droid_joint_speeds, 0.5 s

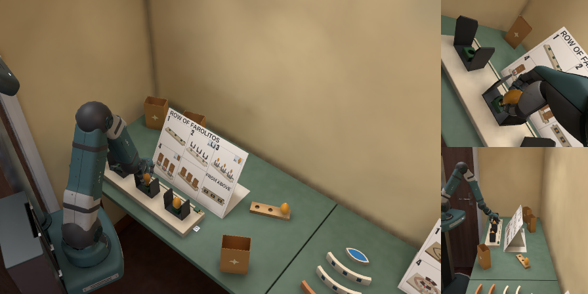R joints -44 26 137 -20 0, 363 310 105, 0 0 -100, 72 69 0, 28, tips 15 25 124, 24 68 125, 6 68 125. Torso joints 688. Base. Camera 42 -846 1451, 35 61 -70, 88 -48 2

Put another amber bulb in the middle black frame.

[0.00, 0.07, -0.01, -0.06, 0.00, 0.86, 0.000, 0.000, 0.000, 0.000, 0.000, 0.000, 0.000, 0.000, 0.000, 0.000, 0.000, 0.000, 0.000]
